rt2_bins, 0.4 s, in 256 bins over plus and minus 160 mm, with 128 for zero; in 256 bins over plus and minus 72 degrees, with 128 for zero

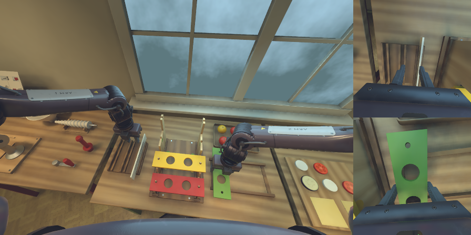R 360 -212 53, 0 0 -100, -14 -99 0, 73. L 488 218 121, 0 0 -100, -13 -99 0, 36. Base. Head 0 50. Camera 134 0 726, 64 0 -77, 0 -100 0

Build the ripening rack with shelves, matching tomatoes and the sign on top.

0 130 141 192 128 127 97 109 128 128 128 128 128 128 172 128 128 128 128 128
